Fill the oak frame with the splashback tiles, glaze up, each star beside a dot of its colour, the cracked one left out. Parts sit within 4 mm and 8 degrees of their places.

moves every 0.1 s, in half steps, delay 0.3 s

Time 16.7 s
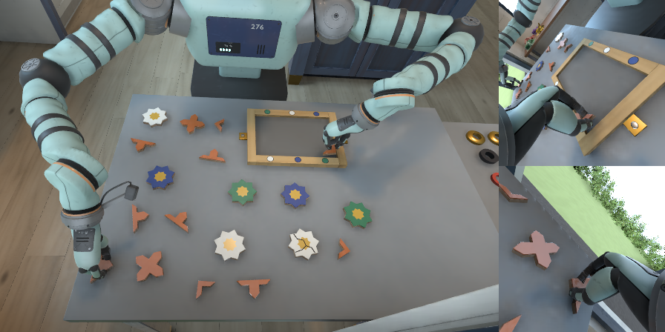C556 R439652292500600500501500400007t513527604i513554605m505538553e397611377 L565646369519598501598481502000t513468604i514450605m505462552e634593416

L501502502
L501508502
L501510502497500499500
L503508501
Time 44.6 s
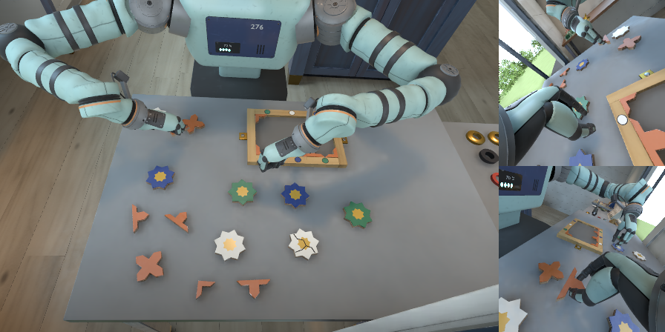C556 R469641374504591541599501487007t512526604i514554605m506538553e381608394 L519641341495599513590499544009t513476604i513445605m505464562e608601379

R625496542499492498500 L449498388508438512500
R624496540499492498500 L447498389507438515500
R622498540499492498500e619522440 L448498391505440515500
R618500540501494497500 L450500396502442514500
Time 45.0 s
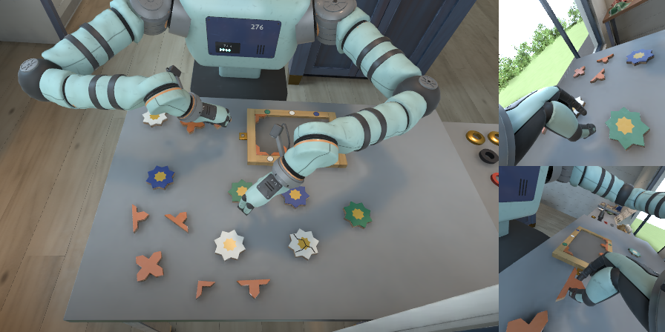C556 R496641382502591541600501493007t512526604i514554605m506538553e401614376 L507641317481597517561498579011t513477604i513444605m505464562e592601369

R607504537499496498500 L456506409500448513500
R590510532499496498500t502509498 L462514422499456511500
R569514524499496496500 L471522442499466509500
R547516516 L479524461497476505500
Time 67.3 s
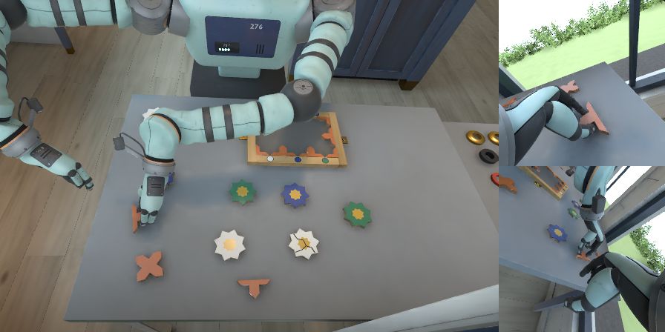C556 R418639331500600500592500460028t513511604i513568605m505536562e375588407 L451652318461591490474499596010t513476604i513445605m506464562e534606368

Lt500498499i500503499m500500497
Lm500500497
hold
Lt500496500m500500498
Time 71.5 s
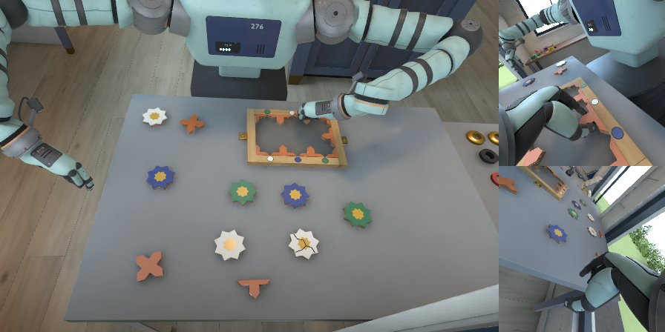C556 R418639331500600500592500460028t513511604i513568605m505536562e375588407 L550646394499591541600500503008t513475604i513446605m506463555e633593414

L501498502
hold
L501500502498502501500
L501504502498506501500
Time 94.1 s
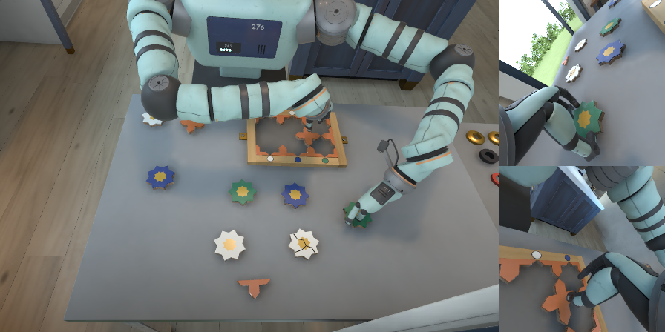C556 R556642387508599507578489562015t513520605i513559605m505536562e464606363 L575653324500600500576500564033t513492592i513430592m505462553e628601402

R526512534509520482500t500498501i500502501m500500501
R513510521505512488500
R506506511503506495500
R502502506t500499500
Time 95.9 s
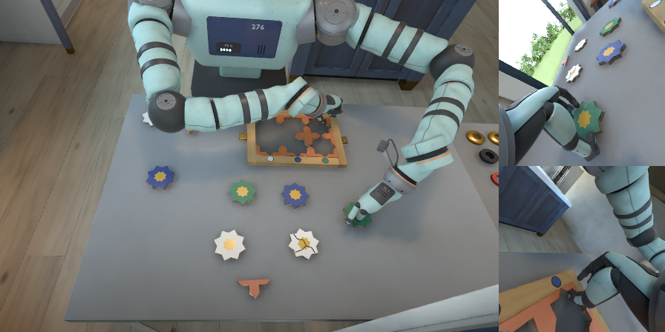C556 R567648397528595514585469542013t513522604i513558605m505536562e464617365 L575653324500600500576500564033t513492592i513430592m505462553e628601402

hold
hold
R496498501
R494496500
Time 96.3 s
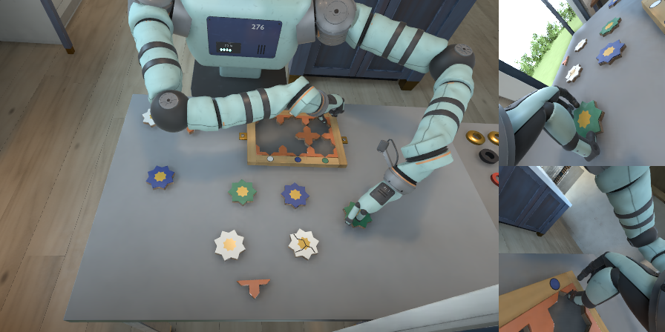C556 R568648398528595513585469542014t513521605i513558605m505536562e466616366 L575653324500600500576500564033t513492592i513430592m505462553e628601402

R494484500t500499500
R494474502
R496480501
hold
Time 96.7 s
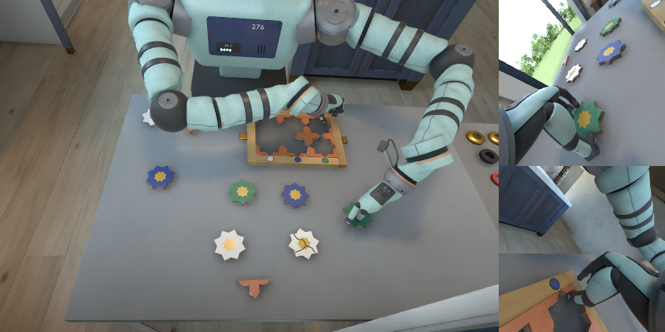C556 R567647397528595513585469542014t513521605i513558605m505536562e465616365 L575653324500600500576500564033t513492592i513430592m505462553e628601402

Rt500501500
hold
R496496501t500498500i499502500
R494492496t500497500i500503500
R489488487498502501500
R479484461494506500500i500502500
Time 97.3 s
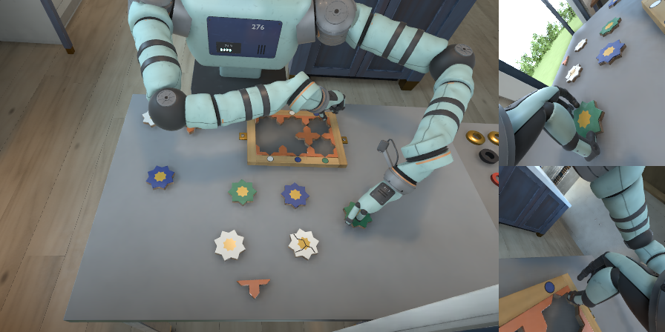C556 R567645397528595513585469542014t513521605i513558605m505536562e465614365 L575653324500600500576500564033t513492592i513430592m505462553e628601402

R466482433487510500500 L499494503t499490498
R454486410484512501500 L497482503
R448490393482514502500 L497468503
R445494388480516502500e442480489 L494454508500504500500
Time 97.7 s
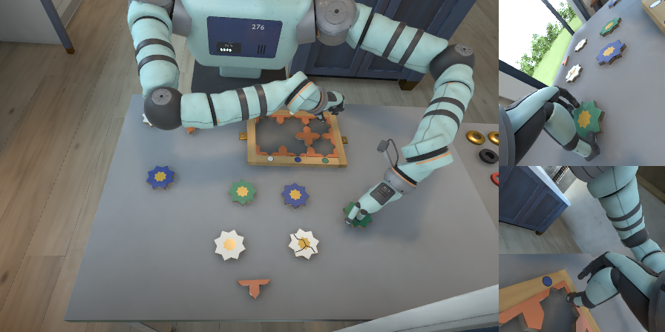C556 R564643390529595509587470540018t512518605i513561605m505536562e459612363 L575653324500600500576500564033t513492592i513430592m505462553e628601402

R445496388480516504500 L494446519502512499500
R447496387480516504500 L487456544500526500500
R446498385480516504500 L477472571500544500500
R446498385480514504500 L469486592500560500500
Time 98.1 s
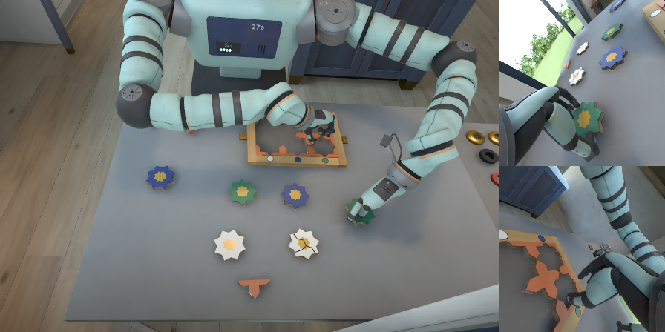C556 R553641366527596493591477534018t513518605i513561605m505536562e446608361 L574646325500600500578500563033t512491592i513430592m505462553e628597403

R446496385480514504500 L463494607500570500500
R444498386480514504500 L463498613502572499500e506490517
R444498386478514505500 L463500613502572499500
R447498387478514505500 L466506602502566499500
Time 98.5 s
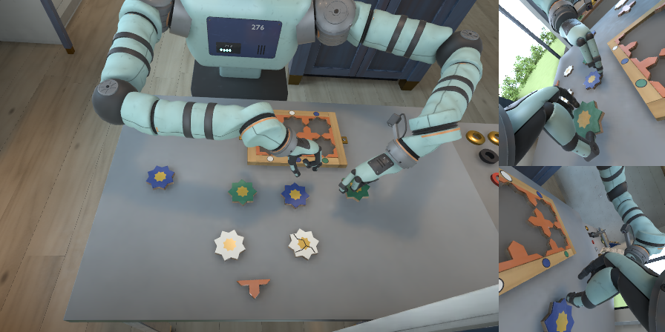C556 R542641343523595479595483527018t513518605i513561605m505536562e440607361 L570641339500600499593500537033t512491592i513430592m505462553e631595408

R447500387481514506500 L471516585503556501500
R449498386481514506500 L479520564503542501500
R452500391479514507500 L485520545502530499500
R456506403481512506500 L488516529502518499500
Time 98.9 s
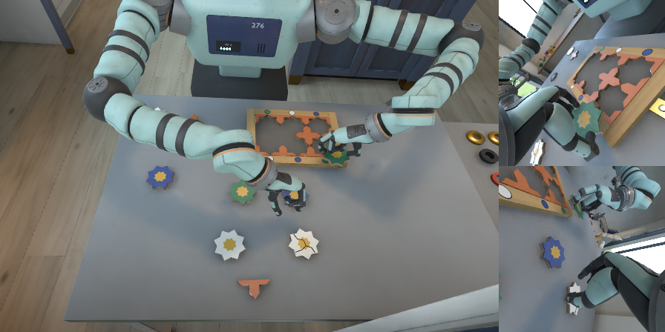C556 R528641314516591462598491519018t513518605i513561605m505536562e437607361 L562642364501600499598499481033t512491592i513430592m505462553e632593412

R461514418485508505500 L493512517502510499500
R470520440489506504500
R481522460490506503500
R491518478
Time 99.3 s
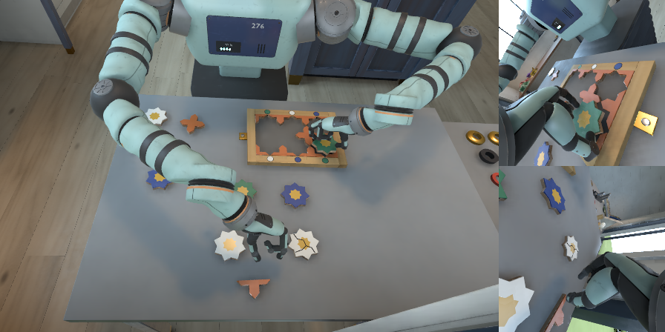C556 R519642293509586450599497511018t513518605i513561605m505536562e440607361 L560646372500600499593499463033t512491592i513430592m505462553e632595411

R495512491496502501500
hold
R497498503
hold
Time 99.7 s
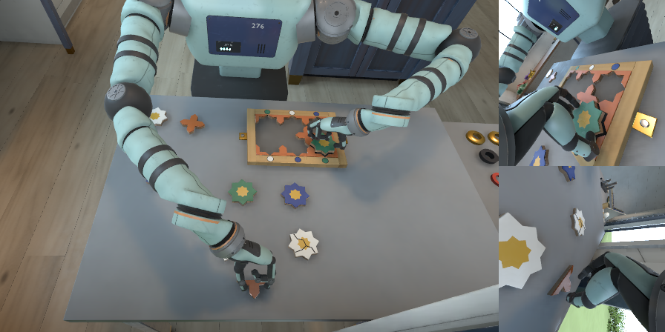C556 R514648282505583445600500508018t513518605i513561605m505536562e446610361 L560647373501600500592500461033t512491592i513430592m505462553e632596411

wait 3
R497496505
R498496507
hold
hold
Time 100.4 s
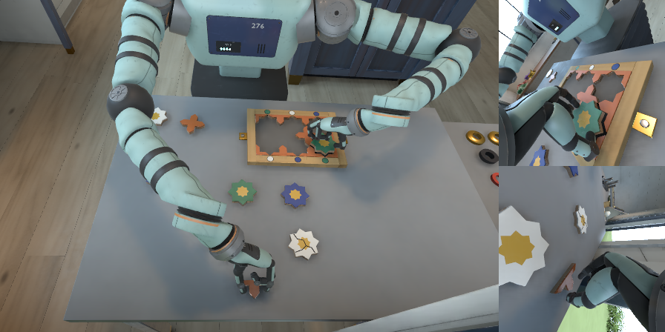C556 R514648281504583444600500508018t513518605i513561605m505536562e446610361 L560647373500600500592500461033t512491592i513430592m505462553e632596411

hold
R499502504 L501498502501498502500
R499508504t500505500i500497500 L501500502503496503500
R499510504t500507500i500495500 L499502503
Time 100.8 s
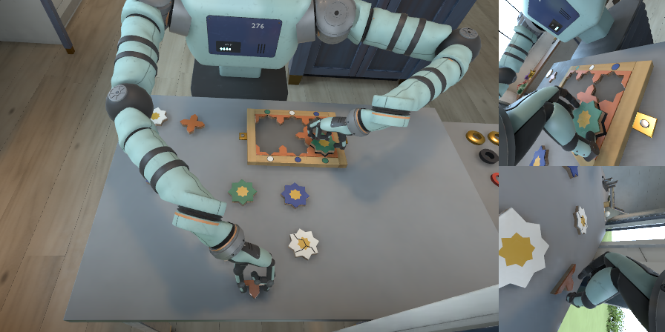C556 R514648282504583444600500507018t513518605i513561605m505536562e446610361 L560647373500600500592500461033t512491592i513430592m505462553e632596411

R497510503i500495500 L499502503
R497506503i500495500 L498502501
R497502505t500503499i500497499 L498502501
Rt501507498i501493498m500500499
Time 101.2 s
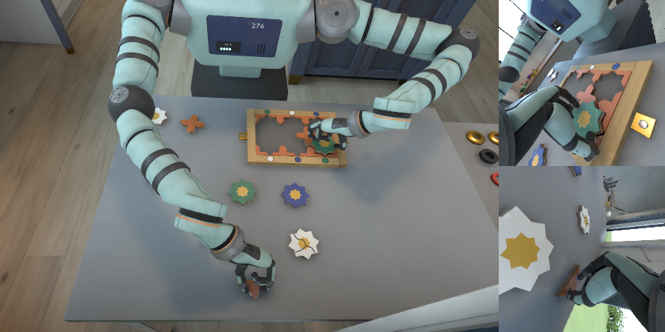C556 R514651282504583444600500507011t513524605i513557606m505536562e446611362 L560649373499600502593502463033t512491592i513430592m505462553e632596412

Rt501511497i501490497m500500497
Rt501511497i501490497
Rm500500497
Rm500500497
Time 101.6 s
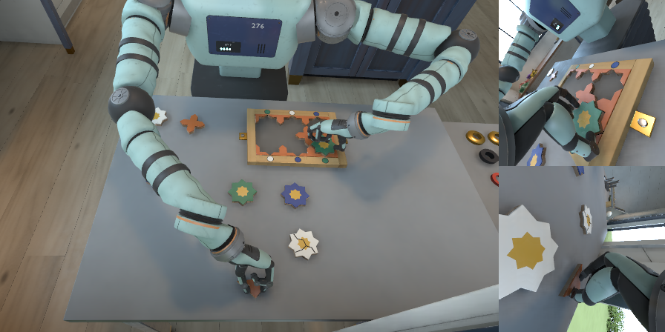C556 R514652282504583444600500508007t513526604i513554605m505537561e446612362 L560649373499600502593502463033t512491592i513430592m505462553e632597411

L499498503
Rm500500497 L499500503t500493499i501508499
Lt500498500i500503500
L497496503t500501501i500500501
Rm500500498 L497494503t502502502i500498502
L499494503t500502503i500497503
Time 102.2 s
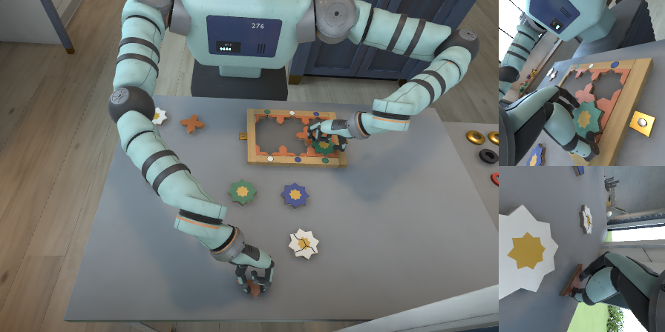C556 R514652282504583444600500507007t512526604i513554605m506537556e446612362 L560650373499600502593502463033t512491592i513430592m505462553e632597411

Lt500503503i500496504m500501503
Rm500501498 Lm500500505
Li500499501m500500505
Lm500500505
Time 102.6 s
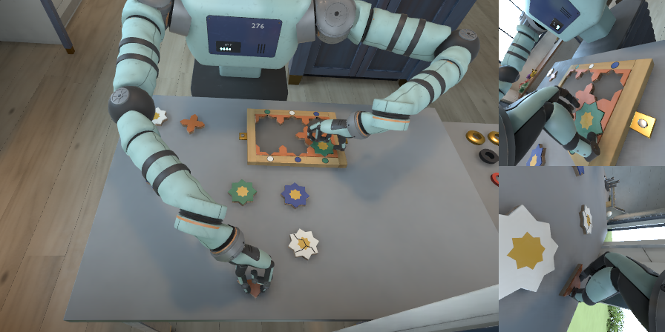C556 R514652282504583444600500508007t512526604i513554605m506537554e446612362 L560649373499600502593502463036t513494595i512428595m505462553e632597411

R499494503 L498496501m500501504
R499484503e501490496 L498488501
R497472505 L496478501t500503502i500497503m500500502
R495458512499496498500 L492468496t500503503i500497504
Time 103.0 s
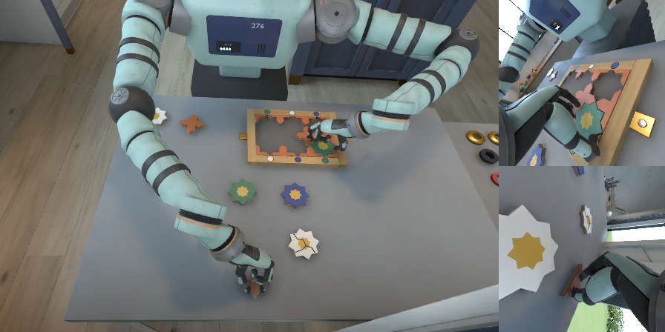C556 R514652282504583444600500507007t513526604i513554605m506538553e446612362 L560649373499600502593501463038t512495596i512426597m505463559e632597411

R497450524499490498500 L489464485m500500501
R498460551500480500500 L474472458500502500500
R499476580500466500500 L457482432500504500500
R498490604500454500500 L445490408497504499500e443530403
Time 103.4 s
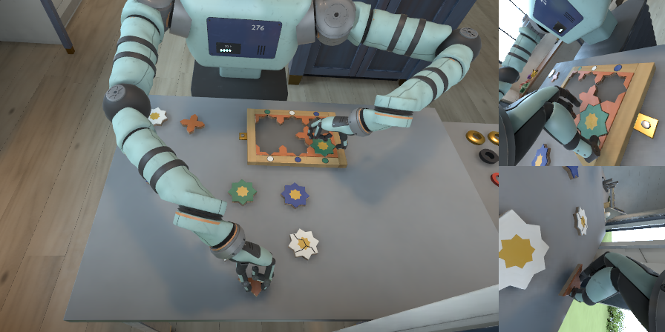C556 R514645283506583444600499510007t513526604i513554605m506538553e442608361 L559644371499600501593501463042t512498598i512423600m505463562e631596410

R500496622502444499500 L440498398497504499500e429526399
R501496632502440499500 L441506403497504499500
R501498634502440499500e464520512 L448516416
R501498634502440499500e474514511 L460520435496502499500
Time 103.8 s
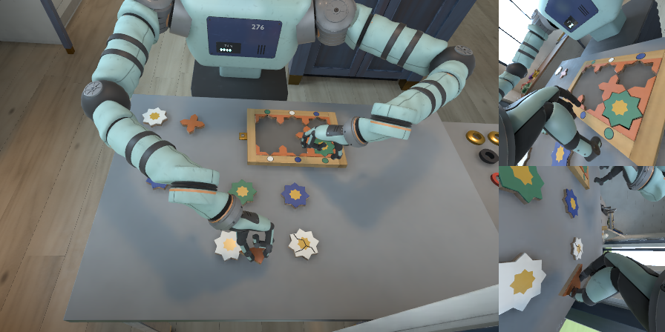C556 R515641302520582447593500536007t513526604i513554605m506538553e429611363 L550641355499600502592501460042t513498599i512423600m505463562e620602390

R501498634503438501500 L471524457
R503498633503438501500 L484522476
R505498631502440499500 L493516490
R506498628502440499500 L499508496
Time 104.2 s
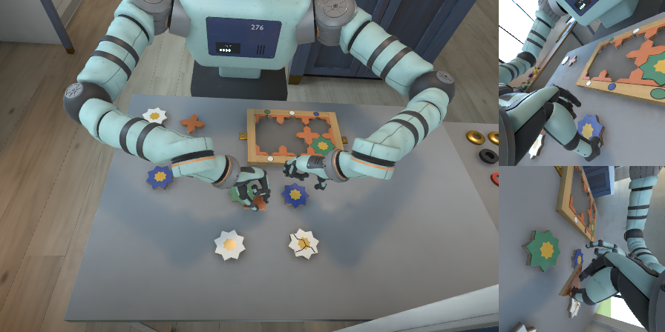C556 R516641327539582459572500569007t513526604i513554605m506538553e422613365 L540645339500600501591501458042t513498599i512423600m505463562e609605380

R505500625503442501500
R505506612503448501500
R504510597502456499500
R503514575502466499500
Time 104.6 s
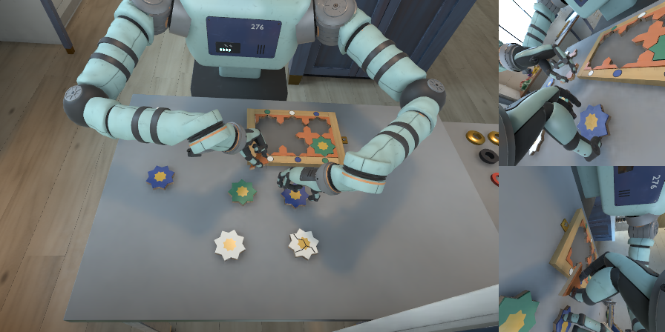C556 R518641359554583482531500595007t513526604i513554605m506538553e423617366 L538649335500600500591500458042t513498599i512423600m505463562e606608378

R502516552502476499500e518508496
R499512530501486502500e510504499
R499508515500492500500e506506500
R501502508
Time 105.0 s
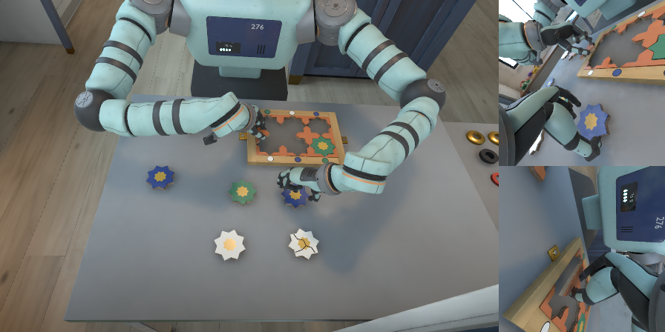C556 R519644377556583498504500600007t513526604i513554605m506538553e426619365 L538649335500600500591500458042t513498599i512423600m505463562e606608378

R499500504
hold
hold
hold
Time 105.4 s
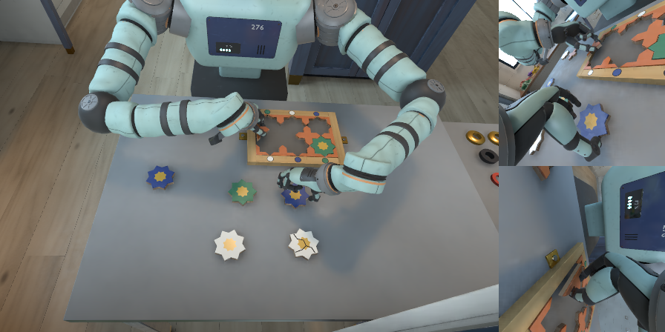C556 R519646381556583502496500600007t513526604i513554605m506538553e427620365 L538649335500600500591500458042t513498599i512423600m505463562e606608378

hold
R498498501
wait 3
R501502502501496502500 L499504503
R501508502501494502500 L499512504500502500500
R498512501 L499514504
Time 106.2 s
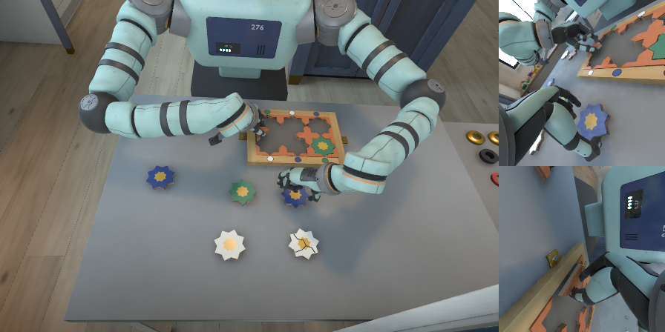C556 R519646381556583502497500600007t513526604i513554605m506538553e427620365 L538649335500600500591500458042t513498599i512423600m505463562e606608378

R496512501 L499512503t500498498i500502497
R496508501 L498508501t500495494i500504494
R496502501t500508498i501493499 L499504503i500504494
R494498502t500503499i500498499 Lt500496495i500504494
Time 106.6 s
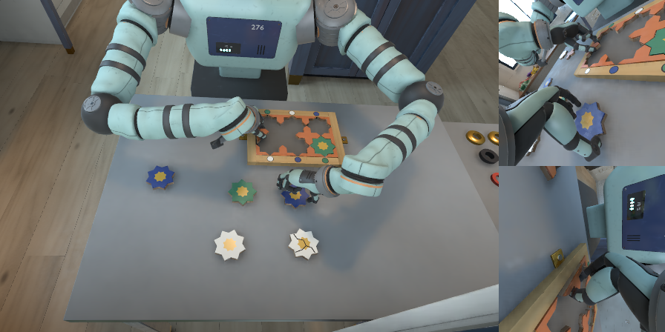C556 R519649381555583504494499600007t513526604i513554605m506538553e428621365 L538652336500600500590500457042t513498599i512423600m505463562e606609378

Rt500499500i500501500 Lt500496496i500504496
Rt500498500 Lt500497501i500504500
Rt500498500i500501500 Lm500500499
R501496502t500498500i500502500 Lt500496500i501505499m500500498
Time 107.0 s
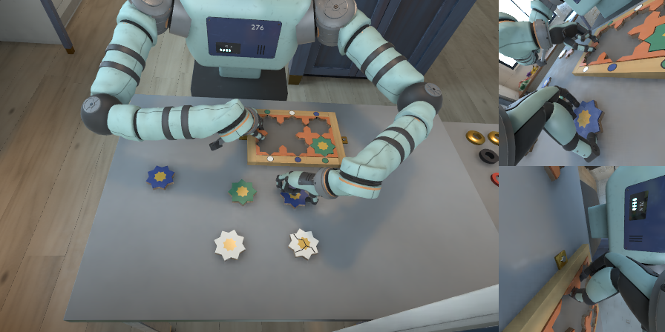C556 R518650381555583504494499600008t512526604i512555605m506538553e428622366 L538653336500600500590500457033t513492592i513429592m505463562e606610378

R503496503t500497500i500503500
R503496501t500496500m500500501 Lm500500498
Ri500501500m500499505 Lt500495498i500505498
Rm500498506 Lt500494499i500506498m500500498
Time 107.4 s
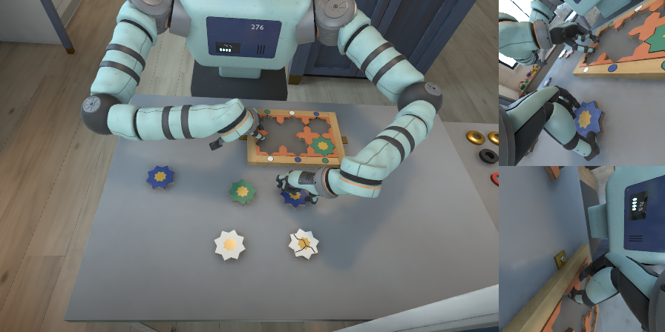C556 R519650381555583504494499600012t512523604i512558605m506538553e428622366 L538653336500600500590500457032t513492593i513430593m505463560e606610378

Rm500499506 Lt500493499
Rm500500505 Li501507498m500500498
Lt500492499i501508498m500500498
Rt500503500i500498500m500501503 Lt500491499i501509498m500500498
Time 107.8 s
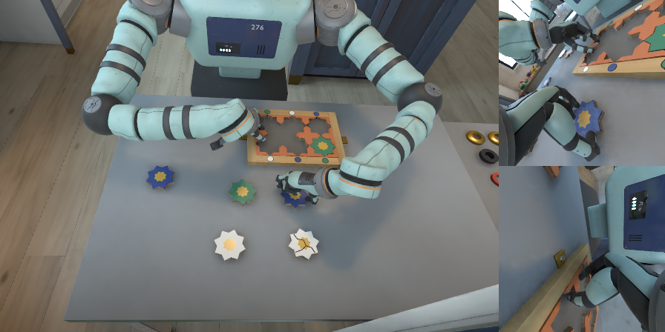C556 R519649381555583504494499600015t512520604i512559605m506536558e428622365 L538653336500600500590500457032t513492592i513430592m505463558e606610378

R497498503t500505500i500496500 Lt500490499m500500498
Li501510498m500500498
R496498501497500499500i500496500 Lm500500498
Rt501502500 Lm500499498
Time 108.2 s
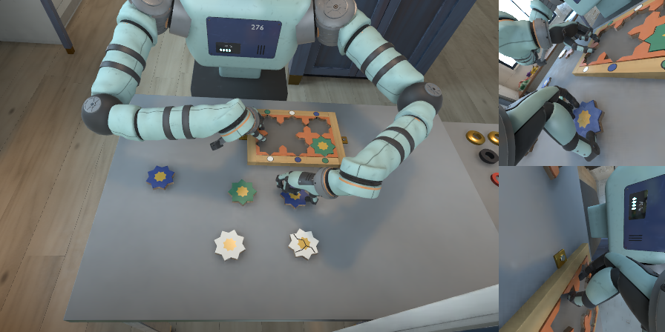C556 R519649381555583504494499600012t512522604i513557605m506537562e428622366 L538653336500600500590500457032t513492592i513430592m505463556e606610378

R498498501500500500500t501506498i501494498m500500498
Rt502510497i502490497m500500497 Lm500499498
R499498503
Rt501506498i501493498
